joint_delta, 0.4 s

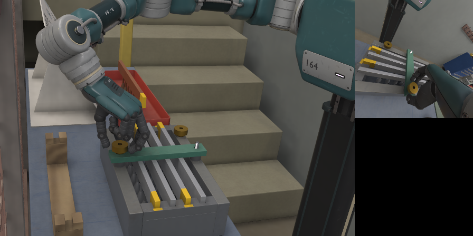R joints 94 26 -104 59 -45 92 71, 571 -87 121, 1 1 -100, -74 67 0, 37, tips 14 21 124, 24 73 125, 6 73 125, -10 41 60, -22 41 53. Torso joints 664. Base. Camera 967 573 549, -57 -70 -43, -80 59 10

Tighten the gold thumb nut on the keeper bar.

R510351448395349719013499t500500500i500501500m501499500r500499505l501498506 T501 B500500500
